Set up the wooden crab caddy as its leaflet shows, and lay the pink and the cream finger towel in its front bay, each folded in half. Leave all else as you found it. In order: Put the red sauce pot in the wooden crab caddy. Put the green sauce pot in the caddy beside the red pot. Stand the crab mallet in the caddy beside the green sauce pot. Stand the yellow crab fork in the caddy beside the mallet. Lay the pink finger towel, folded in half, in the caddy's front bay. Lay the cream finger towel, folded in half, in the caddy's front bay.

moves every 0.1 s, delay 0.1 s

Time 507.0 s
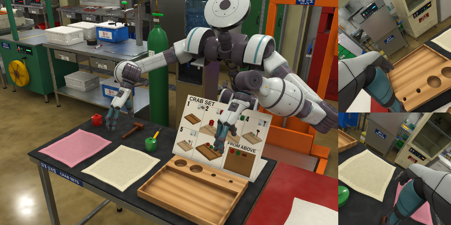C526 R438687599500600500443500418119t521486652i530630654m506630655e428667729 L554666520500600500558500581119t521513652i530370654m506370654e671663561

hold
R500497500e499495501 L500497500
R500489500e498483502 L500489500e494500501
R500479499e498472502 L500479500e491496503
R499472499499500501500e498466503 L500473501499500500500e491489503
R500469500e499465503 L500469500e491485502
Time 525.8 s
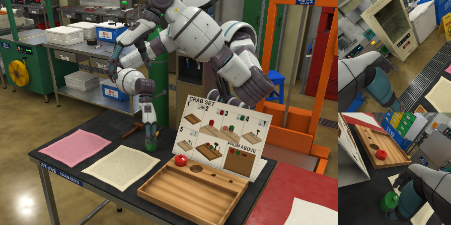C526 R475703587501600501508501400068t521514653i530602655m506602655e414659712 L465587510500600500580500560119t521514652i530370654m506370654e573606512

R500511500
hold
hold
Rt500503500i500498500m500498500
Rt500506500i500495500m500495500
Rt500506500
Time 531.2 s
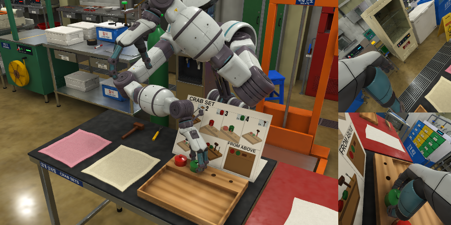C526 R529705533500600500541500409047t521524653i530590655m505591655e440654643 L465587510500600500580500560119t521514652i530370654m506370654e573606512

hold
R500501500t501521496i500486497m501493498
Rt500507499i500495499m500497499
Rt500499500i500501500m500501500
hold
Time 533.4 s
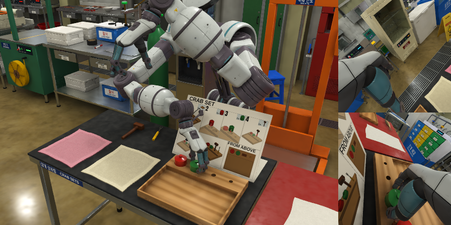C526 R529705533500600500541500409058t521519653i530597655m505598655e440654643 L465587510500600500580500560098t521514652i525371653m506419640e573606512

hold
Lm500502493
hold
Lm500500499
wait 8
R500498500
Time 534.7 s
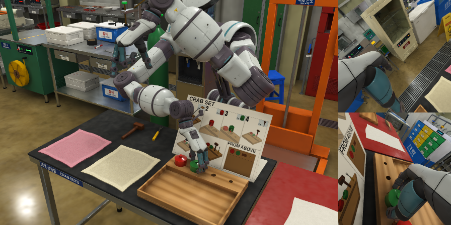C526 R529705533500600500541500409058t521519653i530597655m505598655e440654643 L465587510500600500580500560085t521514652i521371653m509446593e573606512

R500490500
R499479500
R494468503500503499500
R486463508499507498500
R474464516499510497500
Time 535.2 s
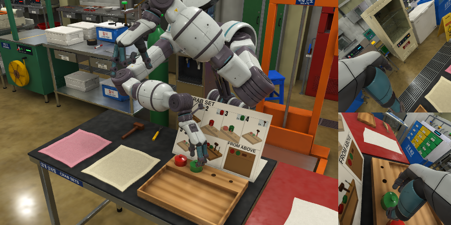C526 R527695534501600500538499408058t521519653i530597655m505598655e438650642 L465587510500600500580500560085t521514652i521371653m509446593e573606512

R464469522499512497500e473496530
R459472525498512497500e472499536
R458476526499512497500
R457477526499511497500
R458478526499511497500
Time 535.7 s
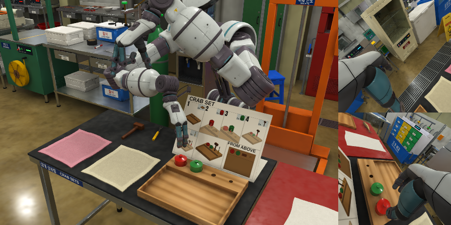C526 R508680547506600495518494402058t521519653i530597655m505598655e425647658 L465587510500600500580500560085t521514652i521371653m509446593e573606512

R457479527499511497500
R457479528499510497500
R457479527499510497500e480495543
R457480527499510497500
R457480527499510497500
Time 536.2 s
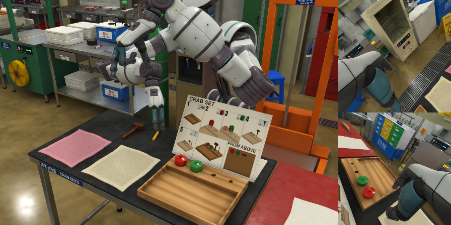C526 R486668562511599490498490400058t521519653i530597655m505598655e413644681 L465587510500600500580500560085t521514652i521371653m509446593e573606512

R457479527499511497500
R457480527499511496500
R457481527499510496500
R457481528499510497500
R457480528499510497500
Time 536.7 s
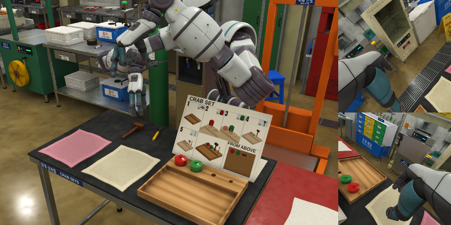C526 R463657576515598485478488403058t521519653i530597655m505598655e406640706 L465587510500600500580500560085t521514652i521371653m509446593e573606512

R457480527499510497500
R457480527499511497500
R458480527498511496500
R458480528498510496500
R457481528499510496500
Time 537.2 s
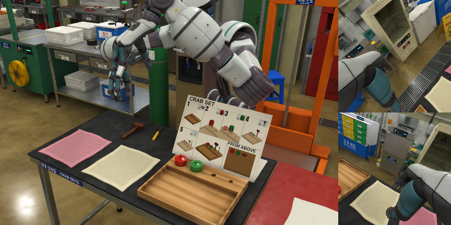C526 R441646591518596478459487410058t521519653i530597655m505598655e404633730 L465587510500600500580500560085t521514652i521371653m509446593e573606512

R457480528499511496500
R457480527499511496500
R458480527498511496500
R457480528498512496500
R458480528499512496500
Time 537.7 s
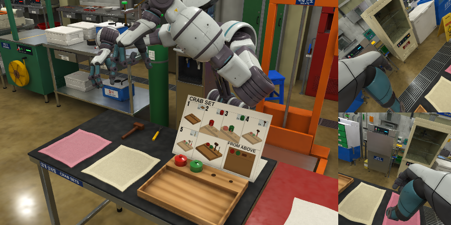C526 R419636607520594471441488420058t521519653i530597655m505598655e407626751 L465587510500600500580500560085t521514652i521371653m509446593e573606512

R460481527499512496500
R462482525498512496500
R471486519498510496500
R481491513499508497500
R490496506500505499500
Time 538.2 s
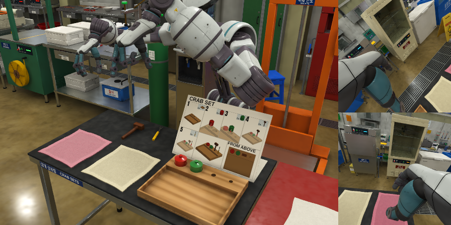C526 R400626619521591464425491434058t521519653i530597655m505598655e412620766 L465587510500600500580500560085t521514652i521371653m509446593e573606512

R497499501500502500500
hold
hold
hold
hold
Le508490499
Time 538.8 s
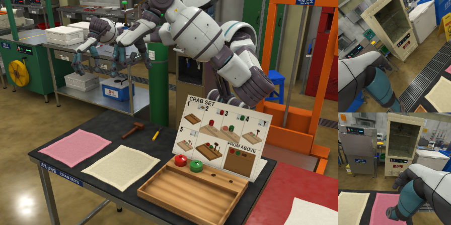C526 R399626620520591463423491437058t521519653i530597655m505598655e412619767 L465587510500600500580500560085t521514652i521371653m509446593e573606512

R500500500e500497501 Le516481499
Le519477499
L501498500e518478500
Le517480501
Le515478502
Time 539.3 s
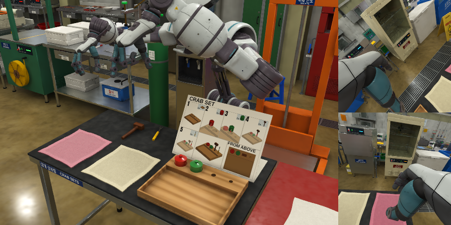C526 R399626620520591463423491436058t521519653i530597655m505598655e412619767 L465588510501600500580499560085t521514652i521371653m509446593e580598512

Le515479502
Le514481502
Le514480503
Le512481503
Le510482503
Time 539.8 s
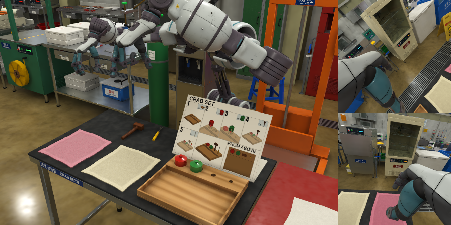C526 R399626620520591463423491436058t521519653i530597655m505598655e412618767 L465588510501600500580499560085t521514652i521371653m509446593e587586513

hold
hold
hold
Le504496501
hold
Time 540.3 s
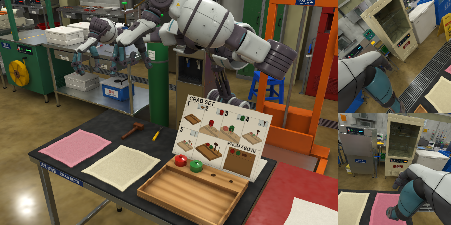C526 R399626620520591463423491436058t521519653i530597655m505598655e412619767 L465587510501600500580500560085t521514652i521371653m509446593e590582514

hold
hold
hold
hold
L497503510498499500500t500497501i500510502
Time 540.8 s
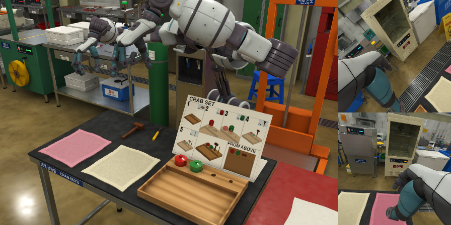C526 R399626620520591463423491436058t521519653i530597655m505598655e412618767 L465587510501600500580500560085t521514652i521371653m509446593e591581514

L493506522495499499500t500494501i500514502
L488511535494499498500t500491501i500515501
L486514543493499497500t500489500i500512500
L485519549493500497500t500489500i500505500
L486521550494500497500t500489500i500504500e474493501
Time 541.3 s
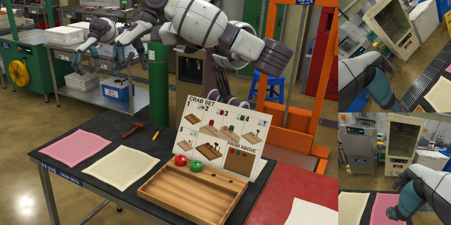C526 R399626620520591463423491436058t521519653i530597655m505598655e412618767 L462592523502600491579503561067t522504653i521388654m509446593e585580514

L487522550495501497500t500494500
L488522550495502497500t500498500
L490525550495503496500t500496500i500505500m500500499
L490525549495503496500t500497500i500501500m499500500e465496504
L491526548496504497500m500500501e466497505
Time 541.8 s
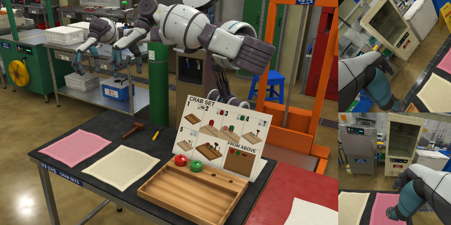C526 R399626620520591463423491436058t521519653i530597655m505598655e412618767 L456603549507598480581506559056t522495653i521392654m509446593e569578515

L492527548496504497500m500500501e464498506
L493529548496505497500e462501507
L494528547496506497500e460501510
L495530546497506496500e462500510
L496532546497507496500e464490513
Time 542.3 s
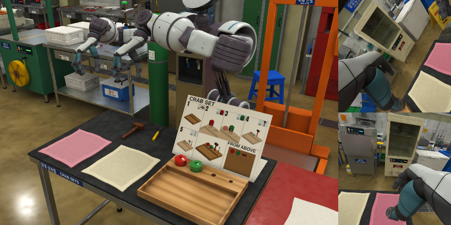C526 R399626620520591463423491436058t521519653i530597655m505598655e412618767 L453618574510595471586507551053t522492653i521392654m508446593e550577519

L496532546497508497500e464489515
L497533545497509498500e463499515
L499534544498509497500e462507515
L499535542498510497500
L500536542498511497500
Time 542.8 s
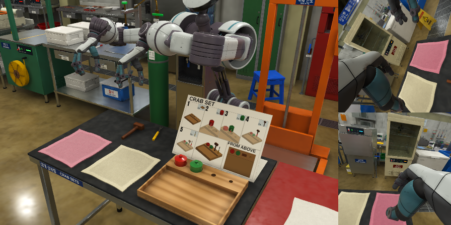C526 R399626621520591463423491436058t521519653i530597655m505598655e412618767 L452635598510593463592505538053t522492653i521392654m508446593e530576528

L501537541498512498500
L502538540498513498500e467517518
L503539539498513498500e468517519
L503540538498514498500e471519517
L504542537499516499500e475522516
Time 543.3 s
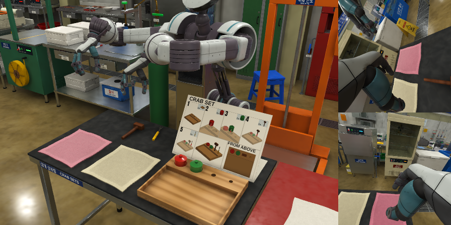C526 R399626620520591463423491436058t521519653i530597655m505598655e412618767 L453655619505590457599502516053t522492653i521392654m508446593e511584538

L505543535499517499500e477523517
L506544532499518499500e482527513
R500499500 L505543528499518499500e488534509
L506543525499518499500e492532507
L505542520499519500500e495524505
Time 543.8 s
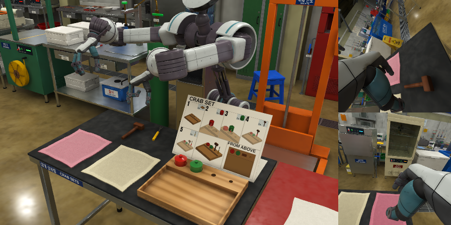C526 R399626620520591463423491436058t521519653i530597655m505598655e412618767 L456678637493589454599500485053t522492653i521392654m508446593e499598546

L504539515499519501500e501520500
L504538509499518501500e509526493
L502533504500517501500
L501527500500514500500
L499518498500510500500
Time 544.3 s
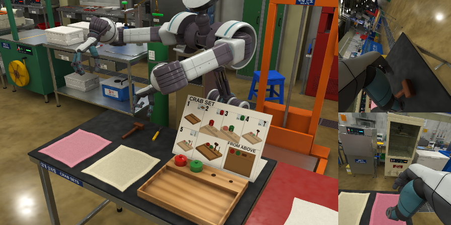C526 R399626620520591463423491436058t521519653i530597655m505598655e412618767 L458698645478587456589499454053t522492653i521392654m508446593e500611547

L499509498501506500500
hold
hold
hold
L498507498500499500500
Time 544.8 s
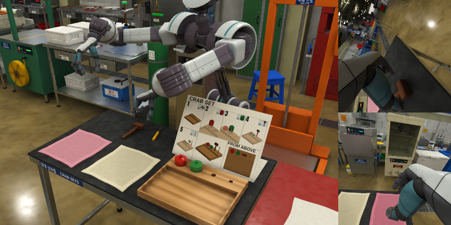C526 R399626620520591463423491436058t521519653i530597655m505598655e412618767 L457703644473587459584500445053t522492653i521392654m508446593e502612544

L496514496e500508501
L496519495e501510500
L496519494e503510499
L496518494e504511499
L497516495e503509499
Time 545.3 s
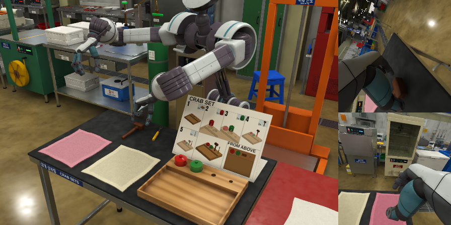C526 R399626620520591463423491436058t521519653i530597655m505598655e412618767 L456710643474587459584500446053t522492653i521392654m508446593e503616544

L499509497
hold
hold
Lt500498500i500503500
Lt500494500i500506500
Li500506500
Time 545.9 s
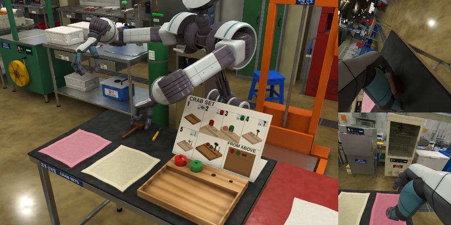C526 R399626620520591463423491436058t521519653i530597655m505598655e412618767 L455714641474587459584500446052t522492653i521393654m508446593e504618544

Lt500495500i500506500
Lt499495500i500506500
Li500505500
Lt500496500i500505500
Lt500496500i500505500
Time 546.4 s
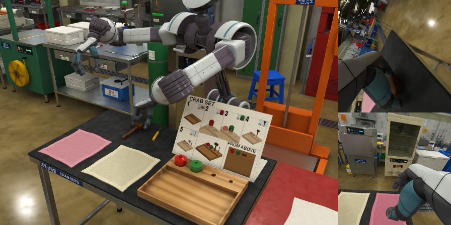C526 R399626620520591463423491436058t521519653i530597655m505598655e412618767 L455714641474587459584500446040t521484653i521402654m508446593e504618543

Lt500496500
Lm500500499
Lt501486499i502513499m500500497
Lt502477496i503523496m500501496
Lt503473495i504526495m500500496
Lt502471495i504528494m500500496
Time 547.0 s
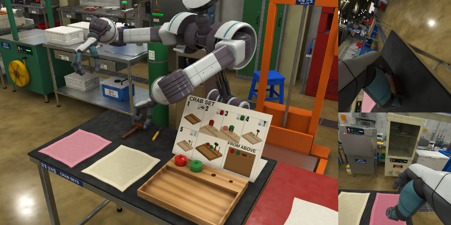C526 R399626620520591463423491436058t521519653i530597655m505598655e412618767 L455714641474587459584500446034t521480653i522406654m508446590e504618543

Lm500500496
Lm500500496
Lm500500496
L500498500
L500489500t502472494m500500496
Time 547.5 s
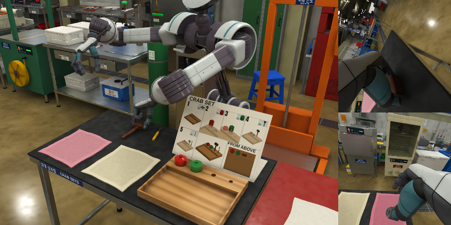C526 R399626620520591463423491436058t521519653i530597655m505598655e412618767 L455714641474587459584500446034t521480653i522406655m509446584e504618543

L499478500e499483498
L500465496500499496500m500500497e500465496
L502456491500499490500m500499498e504451493
L506455479501498487500e516443486
L512460469502497486500e529445479
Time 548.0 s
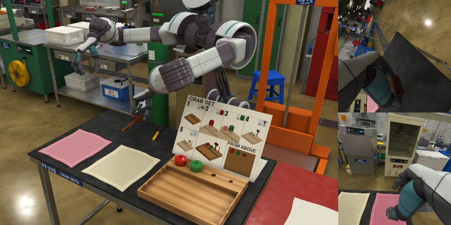C526 R399626620520591463423491436058t521519653i530597655m505598655e412618767 L456698638482589458584492447034t521480653i522406655m509445580e505605541

L516465460503497486500e542450474
L519471456505497487500e551458473
L522477453506496488500e557466474
L523480452506495489500e561472475
L524482452506495490500e563478478
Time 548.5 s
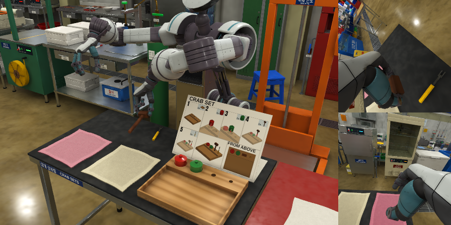C526 R399626620520591463423491436058t521519653i530597655m505598655e412619767 L466683616505593464583476450034t521480653i522406655m509445579e527581528

L526485452507496490500e565485481
L527486452508496491500e570489482
L529487452509495492500e571493486
L530487452510495492500
L531488452510495492500
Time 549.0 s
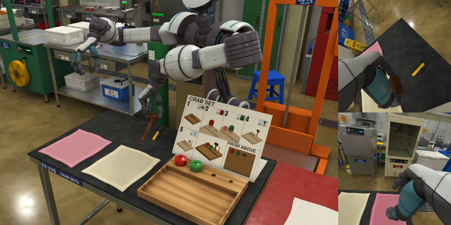C526 R399626620520591463423491436058t521519653i530597655m505598655e412618767 L480675592522595478583470453034t521480653i522406655m509445579e562573517

L531487452510496493500
L532489453511496494500e565514500
L534490454512496494500e562515503
L535490454513496494500e557517506
L536491455514496494500e551519508
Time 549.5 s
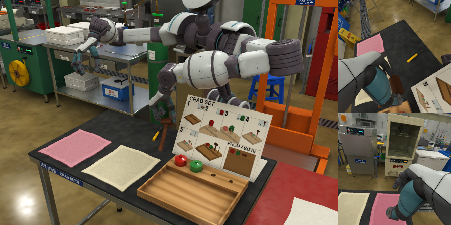C526 R399626620520591463423491436058t521519653i530597655m505598655e412619767 L496669568534594499583470452034t521480653i522406655m509445579e598580515

L536490455514496495500e547517509
L537492456515496495500e542518511
L539493456516497495500e535518510
L539492456516498496500e530512510
L541497458517498495500
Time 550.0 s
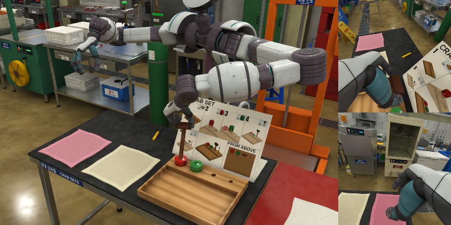C526 R399625620520591463423491437058t521519653i530597655m505598655e412618767 L515663546540588527584477450034t521480653i522406655m509445579e623590519

L541497460518498496500
L540500461519498496500
L540505464519499496500
L537510468519500497500
L530518475518500497500
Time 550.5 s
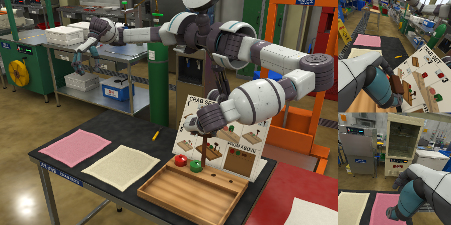C526 R399626620520591463423491436058t521519653i530597655m505598655e412618767 L535662527544571555584489447034t521480653i522406655m509445579e632597522

L523524481517500497500
L514525488514500498500
L508521494510501499500e486513494
L504512498505501499500
L502505500
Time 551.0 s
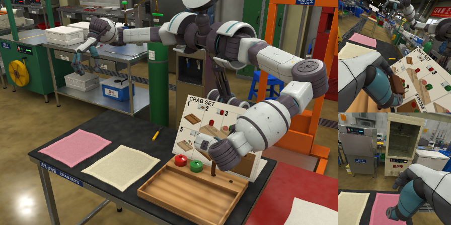C526 R399626620520591463423491436058t521519653i530597655m505598655e412618767 L544672520546554571584500446034t521480653i522406655m509445579e626602520

Lt503473495m500499499
hold
hold
L498501501500500499500
L497503502501500498500
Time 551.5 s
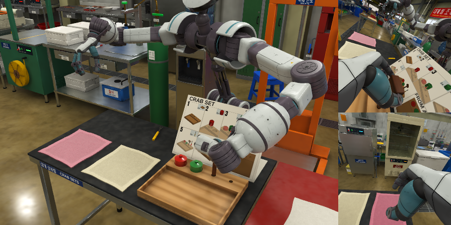C526 R399626620520591463423491436058t521519653i530597655m505598655e412618767 L544672520546553571584500446034t522480653i522406655m509444578e626603520

L497505502501500498500
L499507501
L500510500
L500512500
L500512500
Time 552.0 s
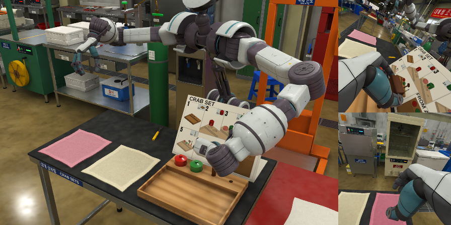C526 R399626620520591463423491436058t521519653i530597655m505598655e412618767 L543676521547552571584498446034t522480653i522406655m509444578e624604519

L500511500
L500508500
hold
L500500500499500500500
hold
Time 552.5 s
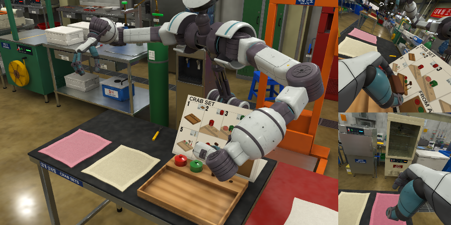C526 R399626620520591463423491436058t521519653i530597655m505598655e412618767 L543680521547552571584498446035t522480653i522406655m509444578e622605518

hold
Lt502479496i503521496
Lt501493499i501507499
Lt500501500i500499500
hold
Lt500501500
Li500499500
Lt500502500i500497500
Lt500506500i500493500m500501504
Lt500507500i500492500m500502509
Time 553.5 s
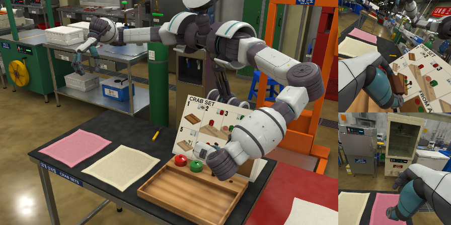C526 R399626620520591463423491436058t521519653i530597655m505598655e412618767 L543680521547552571584498446039t522483653i522403655m509444578e622605518

Lt500505500i500495500m500502509
Lt500501500m500501509
Lm500500506
Lt499499500
Lm500499502
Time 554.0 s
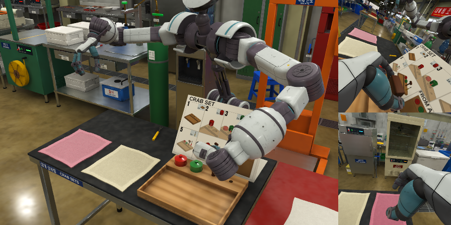C526 R399626620520591463423491436058t521519653i530597655m505598655e412618767 L543680521547552571584498446047t522488653i522396655m508446590e622605518

hold
Lm500500501
hold
hold
hold
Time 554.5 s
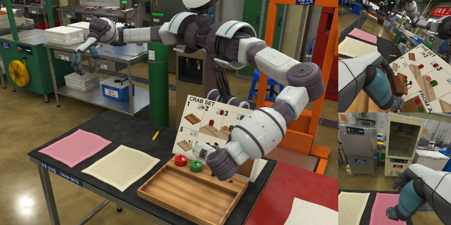C526 R399626620520591463423491436058t521519653i530597655m505598655e412618767 L543680521547552571584498446047t521488653i522396655m508446593e622605518

hold
hold
hold
hold
hold
